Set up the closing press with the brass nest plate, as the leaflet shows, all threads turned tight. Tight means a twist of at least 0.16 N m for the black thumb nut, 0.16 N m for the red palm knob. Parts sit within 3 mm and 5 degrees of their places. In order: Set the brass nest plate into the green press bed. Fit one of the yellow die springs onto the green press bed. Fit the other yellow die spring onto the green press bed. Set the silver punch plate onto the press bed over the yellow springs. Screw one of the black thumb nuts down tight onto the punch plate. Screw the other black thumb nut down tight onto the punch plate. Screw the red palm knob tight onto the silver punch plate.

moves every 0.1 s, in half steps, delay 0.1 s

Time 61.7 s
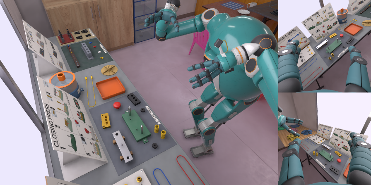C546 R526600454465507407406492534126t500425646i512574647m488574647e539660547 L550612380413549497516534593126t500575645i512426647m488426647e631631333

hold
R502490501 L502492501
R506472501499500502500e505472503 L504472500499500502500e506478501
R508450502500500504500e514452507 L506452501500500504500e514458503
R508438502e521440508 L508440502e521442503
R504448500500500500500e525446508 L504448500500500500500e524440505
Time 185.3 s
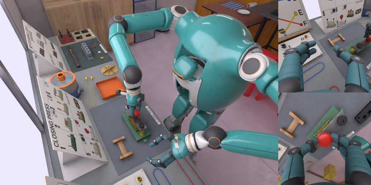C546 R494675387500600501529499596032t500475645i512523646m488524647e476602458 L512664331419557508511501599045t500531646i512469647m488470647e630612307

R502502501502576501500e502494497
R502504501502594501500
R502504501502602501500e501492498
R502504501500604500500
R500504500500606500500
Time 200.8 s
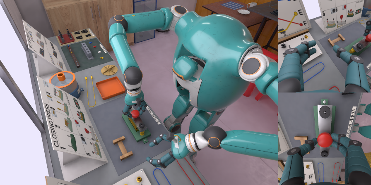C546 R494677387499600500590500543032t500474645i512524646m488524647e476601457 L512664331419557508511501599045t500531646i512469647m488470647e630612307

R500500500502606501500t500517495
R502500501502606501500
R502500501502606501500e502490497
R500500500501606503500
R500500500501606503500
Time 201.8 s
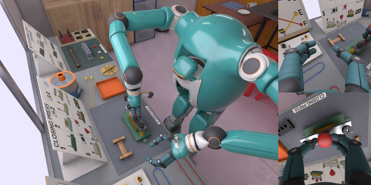C546 R494677387499600501507501400032t500474645i512524646m488524647e477597456 L512664331419557508511501599045t500531646i512469647m488470647e630612307

R502502501502604501500
R502500501502604501500e505490496
R502500501502606501500
R500502500502606501500
R501502498502606501500e504488493
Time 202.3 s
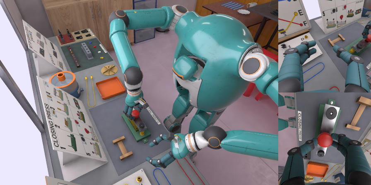C546 R494677387499600501421500438032t500475645i512524646m488524647e478595455 L512664331418557508511501599045t500531646i512469647m488470647e630612307

R501502498502606501500
R500502500502606501500
R500502500500606500500e504486497
R500502500500606500500
R500502500502602501500t500513496i500491497m500489497
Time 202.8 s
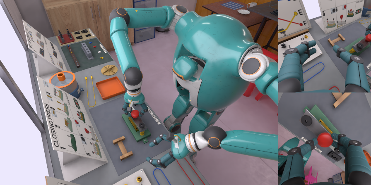C546 R494677386500600501405500531032t500475645i512524646m488524647e479591454 L512664331419557508511501599045t500531646i512469647m488470647e630612307

R500502500502584501500t500504499i500497499m500496499
R502502501500560500500t500499500i500501500m500501500
R502502501500514500500t500498500i500502500m500502500
R502502501500468500500t500497500i500503500m500503500e501500498
R500500500500430500500t500496500i500504500m500504500
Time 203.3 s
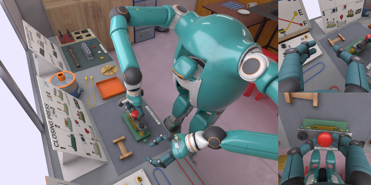C546 R494677386500600501440499580036t500473646i512525646m488525647e480590454 L512664331419557508511501599045t500531646i512469647m488470647e630612307

R500498500498406499500t500495500i500505500m500505500
R500500500498398499500t500497500e494514506
R500500500498396499500i500502500
R500500500499396497500
R499500502501396498500e498510503
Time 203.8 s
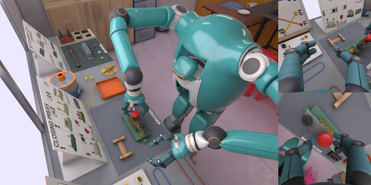C546 R495677386500600501401500511046t500468646i512531646m488531647e479592454 L512664331418557508511501599045t500531646i512469647m488470647e630612307

R498500499498394499500
R500500500498394499500
R499502502498396499500e496508503
R500500500498396499500
R500500500500394500500
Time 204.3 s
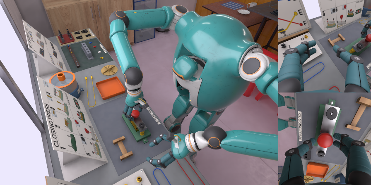C546 R494677387499600501435500424046t500468646i512531646m488531647e478595456 L512664331419557508511501599045t500531646i512469647m488470647e630612307

R500500500500398500500t500504500i500496500m500495500
R500500500500418500500t500505500i500495500e499504502
R500500500501440498500t500505500m500494500
R500500500501468498500t500505500i500495500m500494500
R500500500500490500500t500501500i500495500m500494500
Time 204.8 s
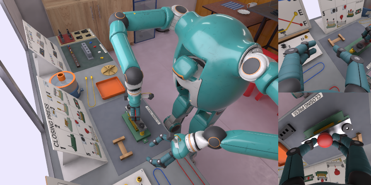C546 R494677387499600501510501401038t500472646i512527646m488527647e477597456 L512664331418557508511501599045t500531646i512469647m488470647e630612307

Ri500495500m500499500
R500500500500500500500t500502499i500499500m500498499
Rt500509498i500496499m500494498
R500500500500504500500t500515496i500493498m500489497
R499500502500524500500t500514496
R499500502500548500500i500492497
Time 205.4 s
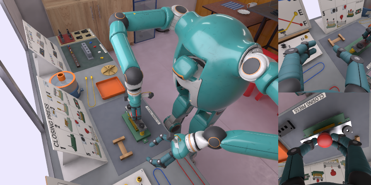C546 R494677387499600501514501401034t500474646i512524647m488525647e477598456 L512664331419557508511501599045t500531646i512469647m488470647e630612307

R500500500500576500500m500489497e501490498
R500500500499598502500
R500500500501608503500
R500500500502612501500e505488496
R500500500500612500500
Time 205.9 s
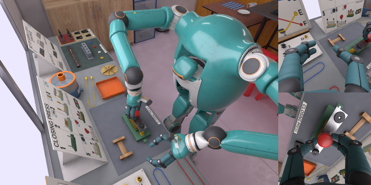C546 R494677387499600501445500417033t500474645i512524646m488525647e477596456 L512664331419557508511501599045t500531646i512469647m488470647e630612307

R500500500499608502500
R500500500501592503500e505488496
R500500500502576501500
R500500500500568500500
R502500501500562500500t500513496i500490498m500487497
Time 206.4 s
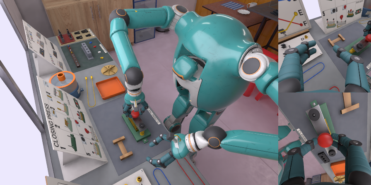C546 R494677387499600501400499491033t500474645i512524646m488525647e479593455 L512664331418557508511501599045t500531646i512469647m488470647e630612307

R501500503500538500500t500515495i500489497m500486496
R502500501500514500500t500516495i500488497m500485496
hold
hold
R502498501500494500500t500508498i500494499m500492498
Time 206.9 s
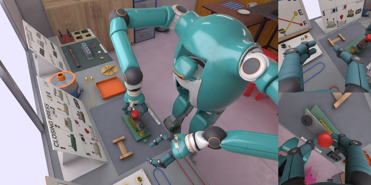C546 R494677387499600501402499520032t500475645i512524646m488525647e479593455 L512664331419557508511501599045t500531646i512469647m488470647e630612307

R500498500500486500500t500499500i500499500m500499500e501492498
R500496500500482500500t500498500i500501500m500502500
R500494500500482500500t500497500i500503500m500503500
R500488500500488500500t500497500i500504500m500504500
R499484502499496502500t500501500i500500499m500500499
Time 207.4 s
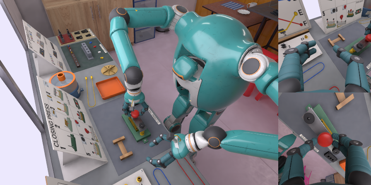C546 R494676387499600501400499508038t500472646i512526647m488527647e479592455 L512664331418557508511501599045t500531646i512469647m488470647e630612307

R491478511494502503500t500497500i500503500m500503500
R480472523486506504500i500503500
R465472542477510508500m500503500
R452476560468514512500
R442482575459518516500
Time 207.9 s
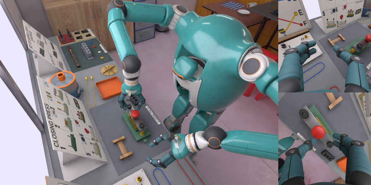C546 R489669393494599488401495513044t500469646i512530646m488530647e476587465 L512664331418557508511501599045t500531646i512469647m488470647e630612307

R435488583454520516500
R435492583451520514500e503510667
R435492583451518514500e520522665
R433492582450516511500e537534663
R433490579450516511500e551538655
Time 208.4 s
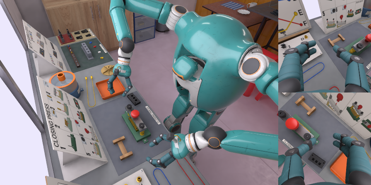C546 R471666414476583450406492533045t500469646i512530646m488531647e474587507 L512664331418557508511501599045t500531646i512469647m488470647e630612307

R437492575454514509500e557534631
R448494565461512508500e554530599
R463496546471508507500
R475496527481506505500
R486500513
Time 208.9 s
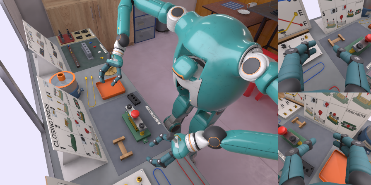C546 R457664430465559428410500544045t500469646i512530646m488531647e487596538 L512664331418557508511501599045t500531646i512469647m488470647e630612307

R495500504497500501500
hold
hold
hold
hold
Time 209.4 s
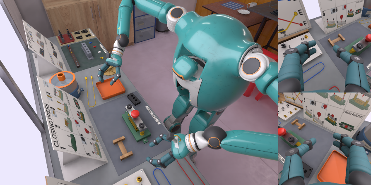C546 R456664431464557426410500544045t500469646i512530646m488531647e489597540 L512664331419557508511501599045t500531646i512469647m488470647e630612307

hold
hold
hold
hold
hold
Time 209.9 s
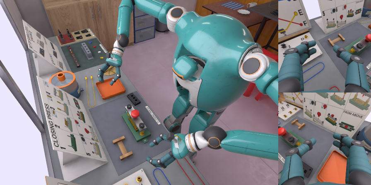C546 R456664431464557426410500544045t500469646i512530646m488531647e489597540 L512664331419557508511501599045t500531646i512469647m488470647e630612307

done
